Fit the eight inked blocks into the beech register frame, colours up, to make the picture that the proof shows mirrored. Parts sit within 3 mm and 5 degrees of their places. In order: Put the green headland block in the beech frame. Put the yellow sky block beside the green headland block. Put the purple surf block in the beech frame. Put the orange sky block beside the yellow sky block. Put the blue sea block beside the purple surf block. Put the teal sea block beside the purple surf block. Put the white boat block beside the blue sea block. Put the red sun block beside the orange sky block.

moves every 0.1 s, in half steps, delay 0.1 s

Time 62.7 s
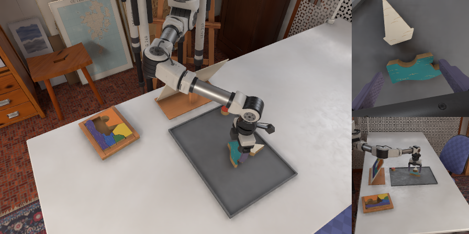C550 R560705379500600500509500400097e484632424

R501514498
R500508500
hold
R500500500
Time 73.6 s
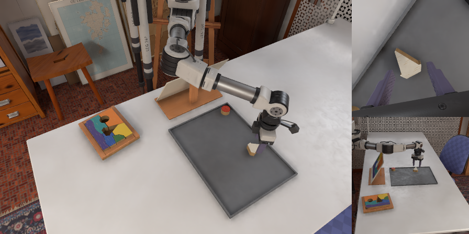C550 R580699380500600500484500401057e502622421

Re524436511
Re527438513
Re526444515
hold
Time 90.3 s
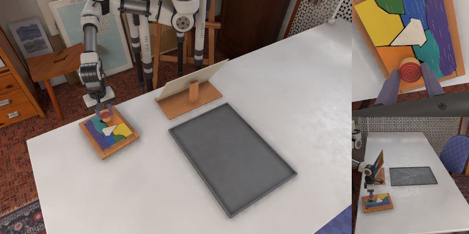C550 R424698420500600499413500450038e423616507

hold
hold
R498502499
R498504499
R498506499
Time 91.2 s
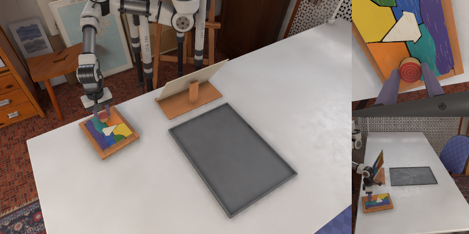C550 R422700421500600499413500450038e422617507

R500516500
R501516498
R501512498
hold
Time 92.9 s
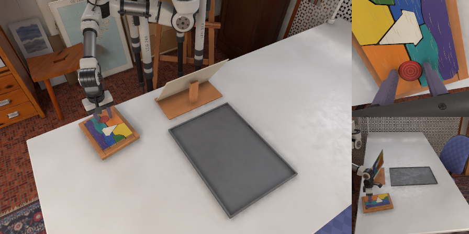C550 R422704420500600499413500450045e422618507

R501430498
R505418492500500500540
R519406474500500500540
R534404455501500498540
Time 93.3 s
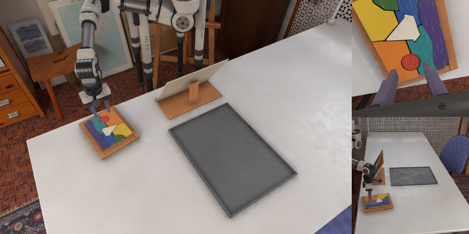C550 R423689419500600499413499450045e424610507

R544420443503500499540
R544442440502500501540
R538462448500500500531e505504451
R528472464e498520466
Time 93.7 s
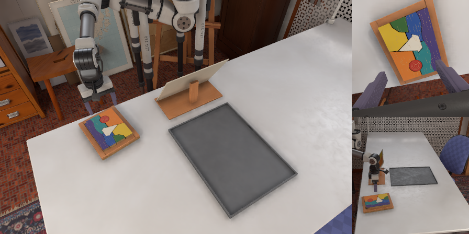C550 R432674408500600500413500450100e427605496

R515486481e496520483
hold
hold
hold
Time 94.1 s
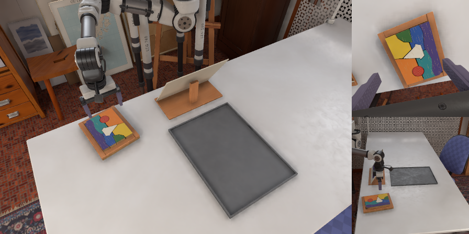C550 R434671404500600500413500450110e426608494

hold
hold
hold
hold
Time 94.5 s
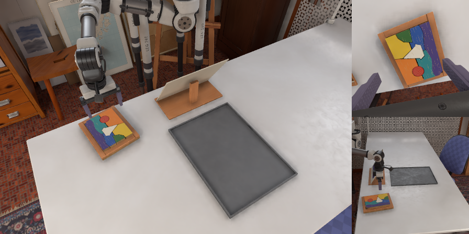C550 R434671404500600500413500450110e426608494

hold
hold
hold
hold
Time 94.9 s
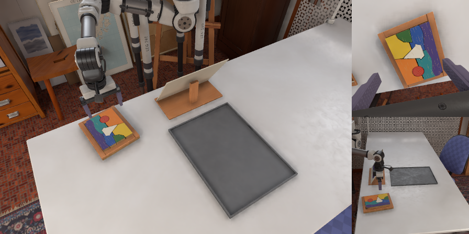C550 R434671405500600500413500450110e426608494

done
